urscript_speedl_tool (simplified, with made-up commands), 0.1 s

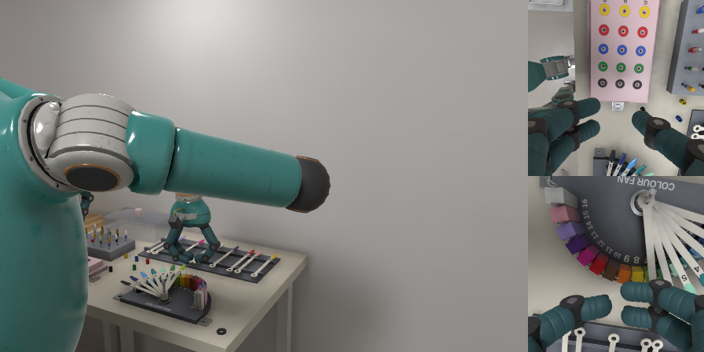R -152 408 865, 4 100 -2, -97 4 23, 7, tips 0 -12 129, 12 12 130, -12 11 130. L -439 331 915, -1 100 1, 42 0 91, 29, tips 0 24 146, 12 -22 147, -12 -22 147. Base. Camera 474, 0 23 97, 100 -1 0

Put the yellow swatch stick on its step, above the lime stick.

right: speedl(in_tool([-0.184, -0.185, 0.008, -0.05, 0.05, 0.29]), a=5)
right: rq_move(240)
right: set_thumb([0.000, 0.000, 0.000])
right: set_index([0.000, 0.000, 0.000])
right: set_middle([0.000, 0.000, 0.000])
left: speedl(in_tool([0.000, 0.000, 0.000, 0.00, 0.00, 0.00]), a=5)
left: rq_move(196)
left: set_thumb([0.000, 0.000, 0.000])
left: set_index([0.000, 0.000, 0.000])
left: set_middle([0.000, 0.000, 0.000])
set_base([0.000, 0.000, 0.00])
